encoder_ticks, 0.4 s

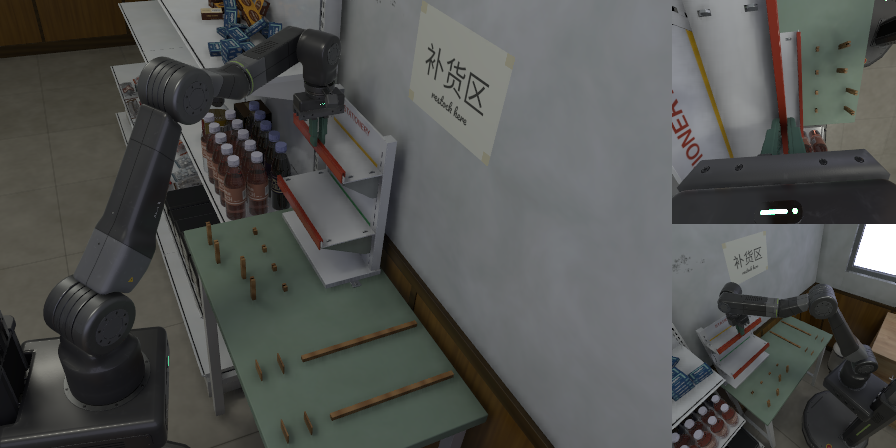R joints -46 45 40 0 94 -57, 549 408 1161, 1 0 -100, -98 -22 -1, 9. Torso joints 482. Base. Camera 305 -817 1884, 19 76 -62, 98 -20 6
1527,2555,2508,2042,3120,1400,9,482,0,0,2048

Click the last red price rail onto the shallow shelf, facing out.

1528,2554,2531,2046,3095,1399,0,482,0,0,2048
